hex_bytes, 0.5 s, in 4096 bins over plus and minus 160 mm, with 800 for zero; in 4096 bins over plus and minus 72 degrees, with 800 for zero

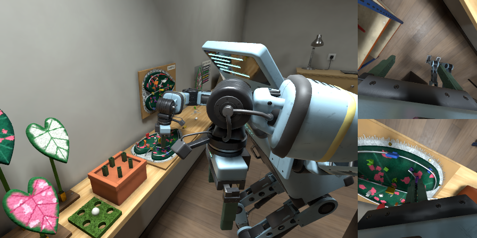R -77 509 826, -8 100 -1, 16 0 -99, 4. L 85 309 296, 0 100 0, -4 0 100, 110. Base. Camera 1390, 0 41 91, 100 0 0

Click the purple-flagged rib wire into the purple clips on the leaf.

82180290180280080EFFE800800800800800800000800800800
